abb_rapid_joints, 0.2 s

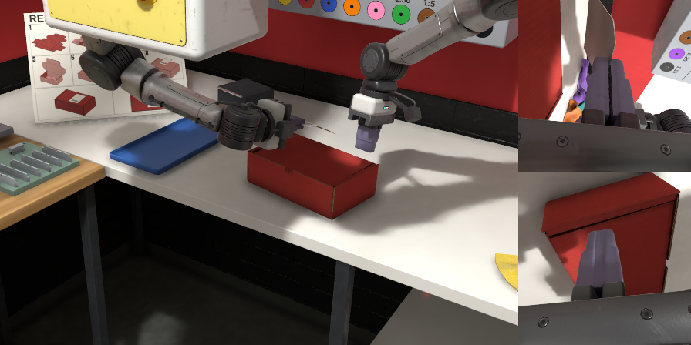R joints 79 34 -123 98 87 -56 -16, 427 -182 141, -21 4 -98, -96 18 21, 0. L joints 31 19 -94 100 -50 -77 7, 409 -20 157, 96 -18 -21, 21 -4 98, 0. Torso joints 572. Camera -758 -671 701, 76 48 -45, 54 -84 3
T_ROB_R: MoveAbsJ [79.2,34.0,-123.2,97.7,87.5,-55.6,-16.1], vmax, fine, tool0;
T_ROB_R: g_MoveTo 0.0;
T_ROB_L: MoveAbsJ [30.5,19.0,-94.3,100.2,-50.0,-77.1,7.1], vmax, fine, tool0;
T_ROB_L: g_MoveTo 0.2;
Set_torso [572.1];

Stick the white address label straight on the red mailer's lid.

T_ROB_R: MoveAbsJ [79.1,33.9,-123.2,97.5,87.4,-55.5,-16.2], vmax, fine, tool0;
T_ROB_R: g_MoveTo 0.2;
T_ROB_L: MoveAbsJ [27.9,13.2,-95.3,96.7,-52.1,-80.2,6.1], vmax, fine, tool0;
T_ROB_L: g_MoveTo 0.0;
Set_torso [573.4];
